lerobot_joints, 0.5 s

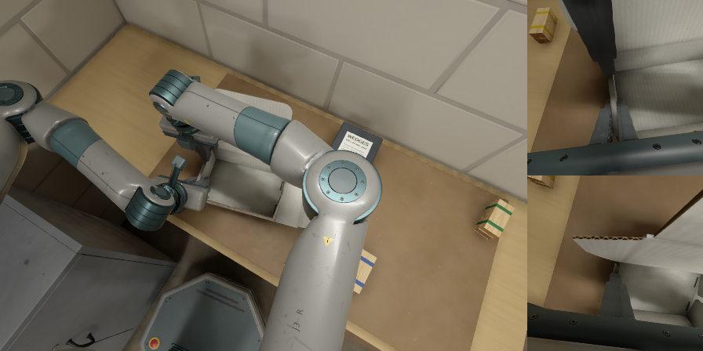R joints 93 3 -97 84 -87 84 -105, 587 97 95, 0 0 -100, 10 -100 0, 0. L joints 81 27 -101 133 -136 97 -67, 529 91 47, 53 5 -84, 10 -99 0, 9. Torso joints 761. Base. Camera 354 -176 764, 33 15 -93, 37 -93 -1
{"right_j1.pos": 92.5, "right_j2.pos": 2.6, "right_j3.pos": -97.0, "right_j4.pos": 83.6, "right_j5.pos": -86.9, "right_j6.pos": 83.6, "right_j7.pos": -105.0, "right_grip.pos": 0, "left_j1.pos": 81.1, "left_j2.pos": 27.0, "left_j3.pos": -101.3, "left_j4.pos": 132.7, "left_j5.pos": -136.1, "left_j6.pos": 97.1, "left_j7.pos": -67.3, "left_grip.pos": 7, "t1.pos": 760.7, "forward.pos": 0.0, "left.pos": 0.0, "turn_left.pos": 0.0}

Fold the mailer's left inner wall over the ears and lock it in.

{"right_j1.pos": 93.1, "right_j2.pos": 3.1, "right_j3.pos": -96.5, "right_j4.pos": 84.7, "right_j5.pos": -86.4, "right_j6.pos": 83.8, "right_j7.pos": -104.2, "right_grip.pos": 0, "left_j1.pos": 81.4, "left_j2.pos": 26.9, "left_j3.pos": -101.1, "left_j4.pos": 133.5, "left_j5.pos": -135.7, "left_j6.pos": 97.8, "left_j7.pos": -66.7, "left_grip.pos": 0, "t1.pos": 760.6, "forward.pos": 0.0, "left.pos": 0.0, "turn_left.pos": 0.0}
